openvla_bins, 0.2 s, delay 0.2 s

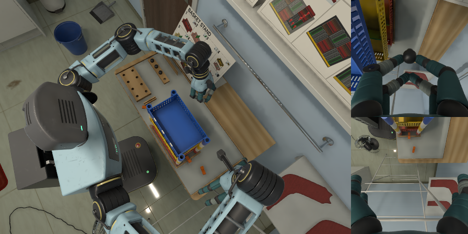R 159 198 592, -5 30 95, 84 -51 20, 112, tips 19 -86 119, 19 86 119, -19 87 118, -19 -86 119. L 121 -83 802, 21 54 81, 73 -64 24, 16, tips 19 16 130, 19 -16 131, -19 -5 127, -19 5 127. Base. Camera 1066, 4 -31 -95

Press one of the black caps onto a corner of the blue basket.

128 128 128 128 128 128 255 128 128 128 128 128 128 128 128 128 128 128 128 133 160 107 129 127 123 3 128 128 128 128 128 128 128 128 128 128 128 128 128 128 128
